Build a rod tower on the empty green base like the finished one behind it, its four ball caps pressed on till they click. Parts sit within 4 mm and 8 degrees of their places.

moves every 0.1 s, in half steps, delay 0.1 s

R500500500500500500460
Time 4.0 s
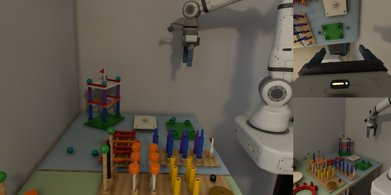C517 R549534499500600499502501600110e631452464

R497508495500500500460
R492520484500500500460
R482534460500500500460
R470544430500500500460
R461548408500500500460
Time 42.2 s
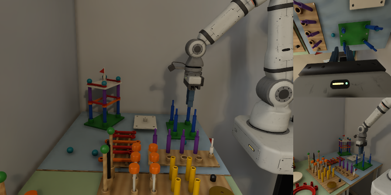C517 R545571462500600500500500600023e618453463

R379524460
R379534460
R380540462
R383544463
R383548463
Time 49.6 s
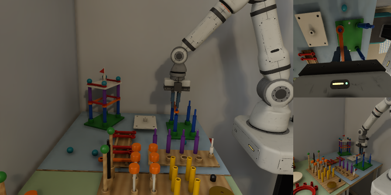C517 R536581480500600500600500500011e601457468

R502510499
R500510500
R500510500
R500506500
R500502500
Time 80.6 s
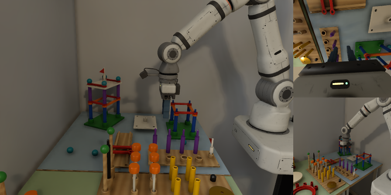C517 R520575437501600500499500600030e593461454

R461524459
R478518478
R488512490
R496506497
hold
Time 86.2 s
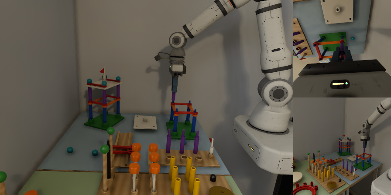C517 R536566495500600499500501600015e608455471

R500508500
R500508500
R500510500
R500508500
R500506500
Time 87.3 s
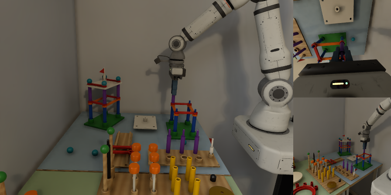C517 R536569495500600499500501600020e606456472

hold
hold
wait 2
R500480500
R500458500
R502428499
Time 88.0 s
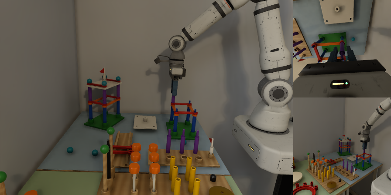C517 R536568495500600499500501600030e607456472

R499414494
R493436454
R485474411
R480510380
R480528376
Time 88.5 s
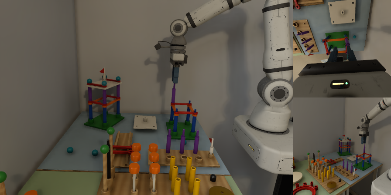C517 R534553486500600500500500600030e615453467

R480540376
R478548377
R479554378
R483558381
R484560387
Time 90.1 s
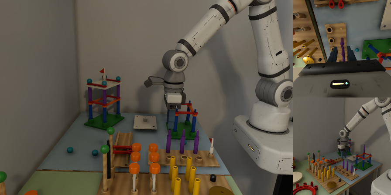C517 R525580429500600500500500600030e592462450

R500532500
R501548502
R499556503
R501556502
R500550500
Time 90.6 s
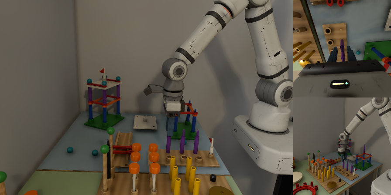C517 R525589430500600500500500600030e587464448

R502534499
R500520500
hold
R500502500
R500500500500500500470
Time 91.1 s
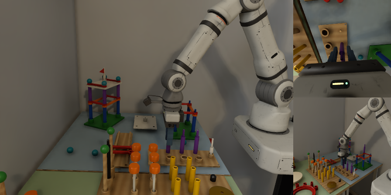C517 R525597430500600500500500600030e582468447

hold
hold
hold
hold
hold
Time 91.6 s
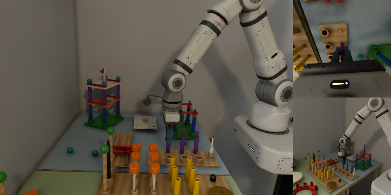C517 R525597430500600500500500600015e582468447

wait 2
R500486500
R500470500
R500450500
R503434505
R512418537
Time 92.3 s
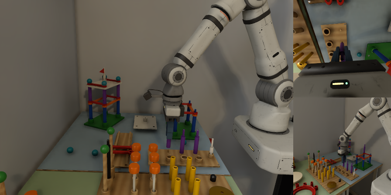C517 R525590430500600500500500600015e585465448

R521410572
R527412594
R529422597
R530434595
R529444593
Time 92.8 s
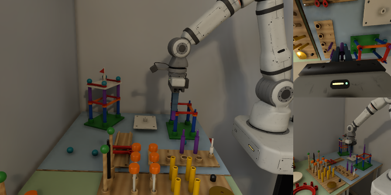C517 R531569449500600499500501600015e603456458

R524464580
R519482564
R511500539
R504508518
R500510504
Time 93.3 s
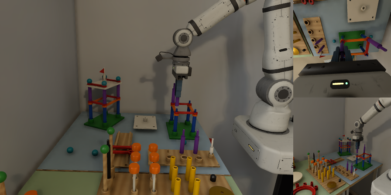C517 R536563465500600499499501600015e613454463

hold
hold
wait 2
R502502499
R502506499
R502510499
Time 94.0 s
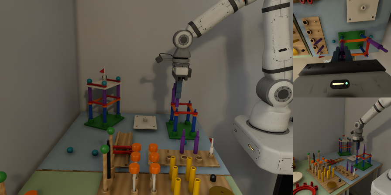C517 R536564465500600499500501600015e612454463

R502510499
R500510500
R500510500
R500510500
R500508500
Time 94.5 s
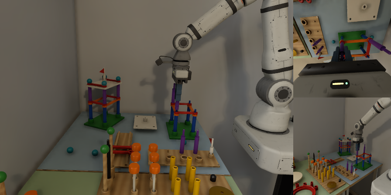C517 R536567465500600499500501600015e611454463

R500508500
R500510500
R500508500
R500506500
hold
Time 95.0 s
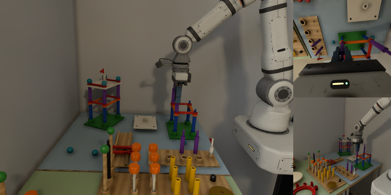C517 R536569465500600499500501600015e610455463

hold
R500500500500500500515
hold
hold
hold
hold
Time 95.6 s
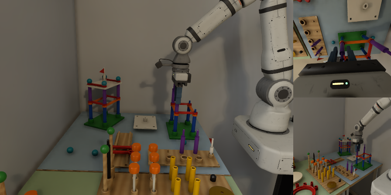C517 R536569465500600499500501600030e609455463

hold
R501480502
R500456500
R500422500
R501408493
R504436455
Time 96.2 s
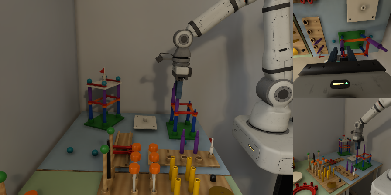C517 R536561465500600499499501600030e614453463

R505488412
R505540390
R506570392
R508586400
R506592410
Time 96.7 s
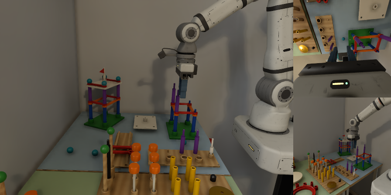C517 R537560445500600500500500600030e615453459

R504586433498502501500
R504572455
R502550477
R502530490
hold
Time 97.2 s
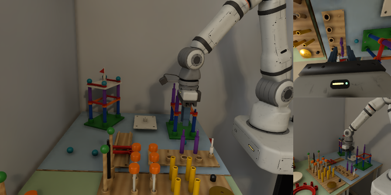C517 R538579430500600500500500600030e602457452

hold
R500500500
hold
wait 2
R500514500
R500530500
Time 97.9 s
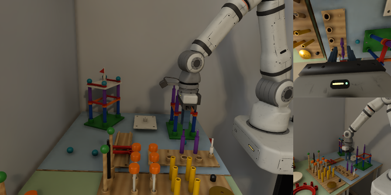C517 R538581430500600499500501600030e601458451

R500548500
R500556500
R500556500
R500550500
R500534500
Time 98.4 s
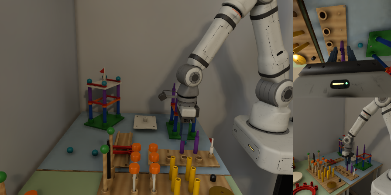C517 R538593430500600500501500600030e593461449

R500520500
hold
hold
hold
R500500500500500500470
hold
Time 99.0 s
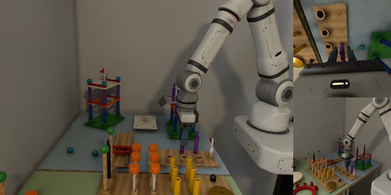C517 R538597430500600499501501600030e589463447

hold
hold
hold
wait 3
R500486500
R500468500
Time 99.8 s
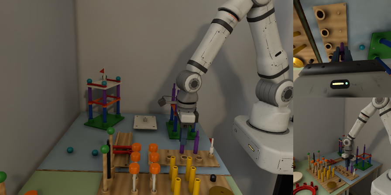C517 R538597430500600500501500600015e589463447

R500446500
R501428506
R511414539
R522410579
R529418602
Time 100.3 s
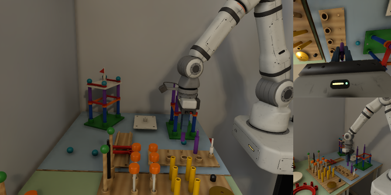C517 R539583432500600499500501600015e601458452

R528432609
R531446614
R531454621
R532462622
R533470624
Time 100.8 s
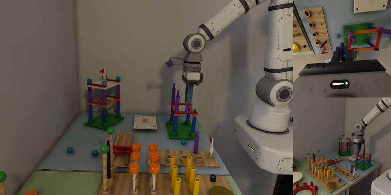C517 R546566460500600498500502600015e621452462

R532480622
R531488616
R524500597
R519510573
R511516544
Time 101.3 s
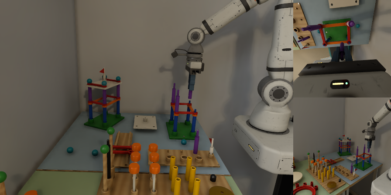C517 R554561489500600498500502600015e628452465

R504516521
R501510506
hold
hold
R500500500
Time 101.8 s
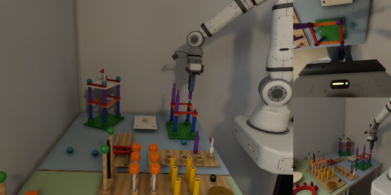C517 R556564495500600499500501600015e626452466

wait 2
R500502500
R500506500
R500510500
R500510500
R500510500
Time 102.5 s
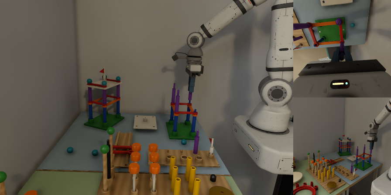C517 R556565495500600499500501600015e625452467

R500510500
R500510500
R500510500
R500510500
R500510500
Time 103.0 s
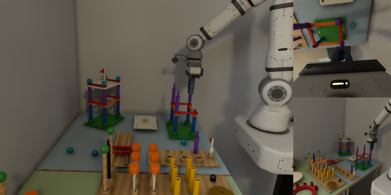C517 R556568495500600499500501600015e623452467

R500508500
hold
R500502500
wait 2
R500502500500498500515
hold
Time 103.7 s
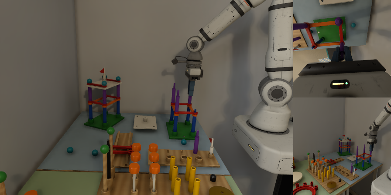C517 R556569495500600499500501600015e622452468

R500502500500500500500
hold
hold
hold
R500480500
R500458500
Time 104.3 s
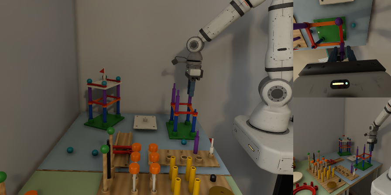C517 R556570495500600499500501600030e622452468

R500428500
R501414493
R497434454
R494472411
R491508384
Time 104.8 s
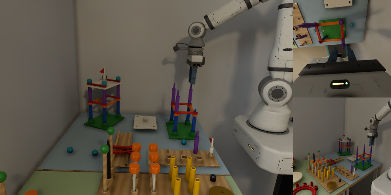C517 R555554492499600499500501600030e632451463

R492528377
R491542375
R491550375
R492554377
R494558380
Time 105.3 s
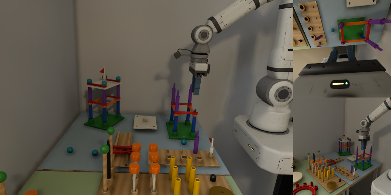C517 R553560461500600500500500600030e631452463

R494562385
R495564395
R495558418
R495550440
R496536466
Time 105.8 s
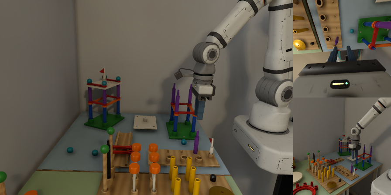C517 R552575434500600500500500600030e616453456

R499524485
R502512495
hold
R500500500
hold
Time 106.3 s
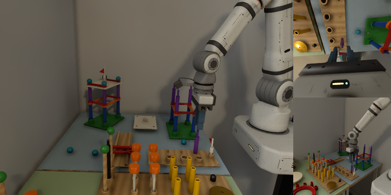C517 R551581430500600500500500600030e610455453

hold
hold
R500514500
R500530500
R500548500
R500556500
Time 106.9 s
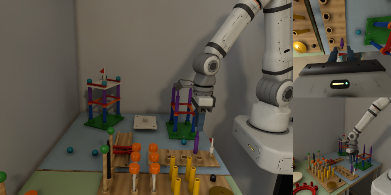C517 R551583430500600499500501600030e608455452

R503556501
R500550500
R500534500
R500520500
hold
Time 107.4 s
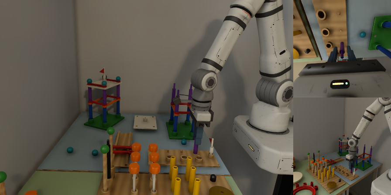C517 R551596430500600500500500600030e597460448

R501502502
R500500500
R500500500500500500470
hold
hold
hold
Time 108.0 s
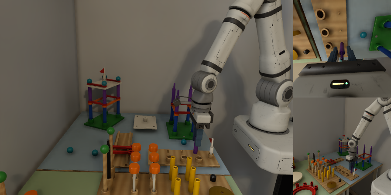C517 R551597430500600500500500600030e597460448

hold
hold
hold
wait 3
R500488500
R500472500
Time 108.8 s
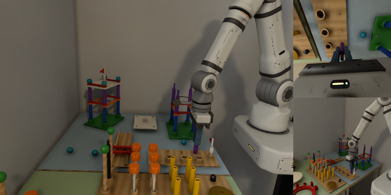C517 R551597430500600500500500600015e597460448

R500450500
R501434506
R505420536
R509412572
R513412592
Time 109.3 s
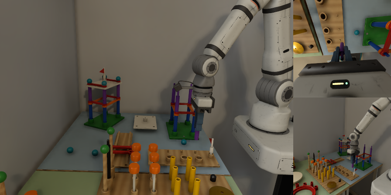C517 R552582434500600499500501600015e608455453

R513420597
R513432597
R512444595
R509462580
R507482563
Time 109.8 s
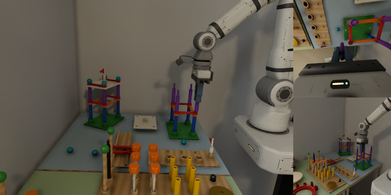C517 R555563458500600498500502600015e629452462

R504500538
R503510519
hold
hold
hold
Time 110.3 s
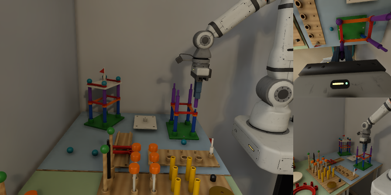C517 R556564465500600499500501600015e631452463

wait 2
R500502500
R500506500
R500510500
R501512502
R503510501
R502510499
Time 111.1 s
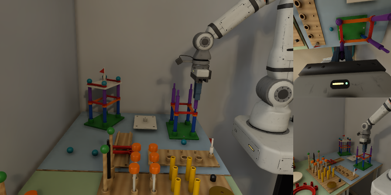C517 R556565465500600499500501600015e630452463

R499510498
R500510500
R500508500
R500508500
R500508500
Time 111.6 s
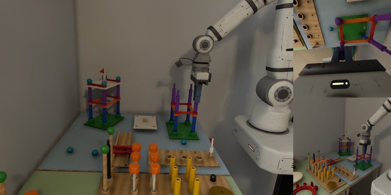C517 R556568465500600499500501600015e628452463

R500506500
hold
R500502500
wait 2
R500500500500500500515
hold
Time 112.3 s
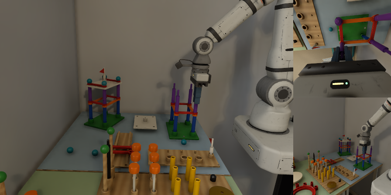C517 R556569465500600499500501600015e627452463

hold
hold
hold
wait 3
R500484500
R500462500
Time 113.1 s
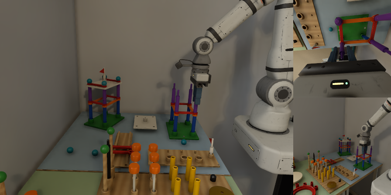C517 R556569465500600499500501600030e627452463

R500428500
R495408503500500500506
R464418518500504500500
R428450536500508500500
R400492550502514499500
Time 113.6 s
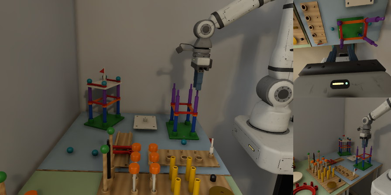C517 R554552467499600499501501600036e636451463

R394522556502516499500
R397544554500516500500
R398556551500514500500
R403568548501514502500
R407576547501514502500
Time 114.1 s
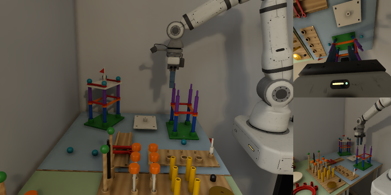C517 R528557480501600499513501599036e608455467

R415584545501514502500
R423592539501512502500
R437600531501508502500
R452600524501506502500
R471588514
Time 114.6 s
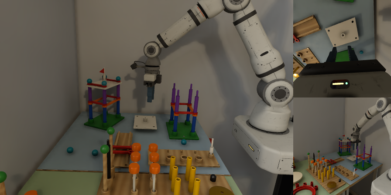C517 R507579490500600500524500597036e581467474

R487568506
R496544502
R500524500
R500510500
hold
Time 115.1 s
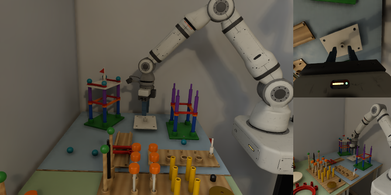C517 R503594492500600500525500597036e571475477

hold
hold
hold
R500512500
R501524502497500499500
R503536501
